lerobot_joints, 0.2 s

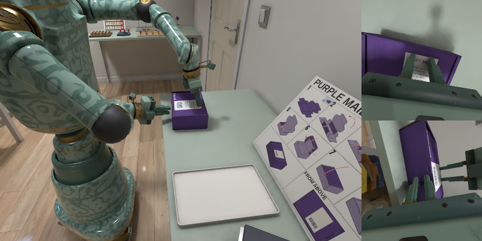R joints 63 26 -118 112 -10 -91 50, 436 -16 49, 88 38 -28, 29 4 96, 12. L joints 100 -2 -120 65 111 -68 87, 574 -16 84, 23 0 -97, -2 -100 0, 30. Torso joints 310. Base. Camera 432 -745 505, 7 81 -58, 100 -9 -1
{"right_j1.pos": 62.9, "right_j2.pos": 25.6, "right_j3.pos": -117.6, "right_j4.pos": 112.4, "right_j5.pos": -10.0, "right_j6.pos": -91.2, "right_j7.pos": 49.8, "right_grip.pos": 11, "left_j1.pos": 100.4, "left_j2.pos": -2.2, "left_j3.pos": -120.4, "left_j4.pos": 65.1, "left_j5.pos": 111.1, "left_j6.pos": -68.3, "left_j7.pos": 87.1, "left_grip.pos": 27, "t1.pos": 310.4, "forward.pos": 0.0, "left.pos": 0.0, "turn_left.pos": 0.0}

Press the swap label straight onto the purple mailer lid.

{"right_j1.pos": 63.0, "right_j2.pos": 25.7, "right_j3.pos": -117.6, "right_j4.pos": 112.5, "right_j5.pos": -10.0, "right_j6.pos": -91.1, "right_j7.pos": 49.8, "right_grip.pos": 11, "left_j1.pos": 99.8, "left_j2.pos": -2.5, "left_j3.pos": -120.7, "left_j4.pos": 64.6, "left_j5.pos": 110.7, "left_j6.pos": -68.0, "left_j7.pos": 87.0, "left_grip.pos": 27, "t1.pos": 309.7, "forward.pos": 0.1, "left.pos": 0.0, "turn_left.pos": 0.0}
